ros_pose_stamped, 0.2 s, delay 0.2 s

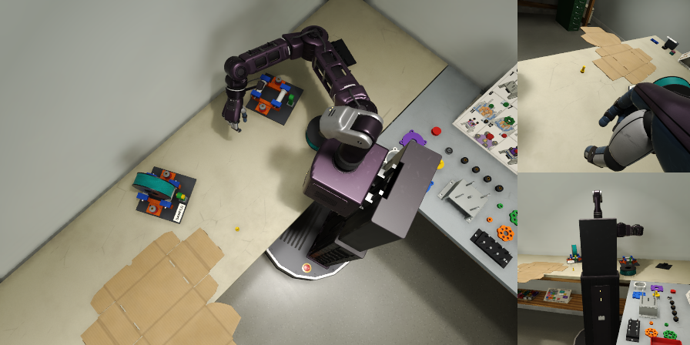R 406 -53 186, -26 -2 -97, -8 100 0, 17, tips 13 19 104, 13 59 105, 6 37 62, -8 34 56, -18 32 50. Base. Camera 88 358 1305, 15 -25 -96, -86 -50 -1
pose: {position: {x: 0.4056, y: -0.0531, z: 0.1859}, orientation: {x: 0.037, y: -0.991, z: 0.005, w: 0.131}}
gripper: {position: 0.0167}
thumb: {thumb_x: 0.0125, thumb_y: 0.0190, thumb_z: 0.1044}
index: {index_x: 0.0127, index_y: 0.0595, index_z: 0.1051}
middle: {middle_x: 0.0056, middle_y: 0.0371, middle_z: 0.0620}
ring: {ring_x: -0.0084, ring_y: 0.0336, ring_z: 0.0557}
little: {little_x: -0.0183, little_y: 0.0324, little_z: 0.0497}
base: {forward: 0.0000, left: 0.0000, turn_left: 0.000}

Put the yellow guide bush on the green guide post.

pose: {position: {x: 0.3761, y: 0.0200, z: 0.1260}, orientation: {x: 0.040, y: -0.961, z: 0.013, w: 0.274}}
gripper: {position: 0.0165}
thumb: {thumb_x: 0.0126, thumb_y: 0.0189, thumb_z: 0.1044}
index: {index_x: 0.0123, index_y: 0.0589, index_z: 0.1050}
middle: {middle_x: 0.0055, middle_y: 0.0371, middle_z: 0.0615}
ring: {ring_x: -0.0084, ring_y: 0.0342, ring_z: 0.0555}
little: {little_x: -0.0177, little_y: 0.0332, little_z: 0.0501}
base: {forward: 0.0000, left: 0.0001, turn_left: 0.000}
